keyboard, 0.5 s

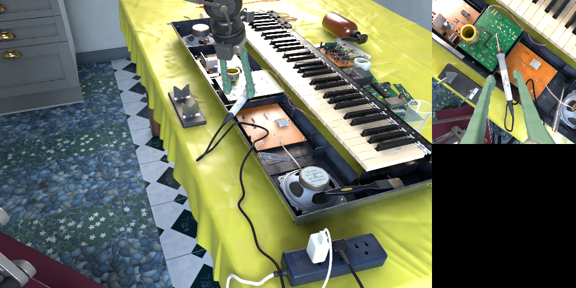R 61 483 794, 18 95 25, 92 -7 -39, 43. Camera 584, 1 64 77, 100 -1 0

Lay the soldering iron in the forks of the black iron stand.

> d6 f34 w9
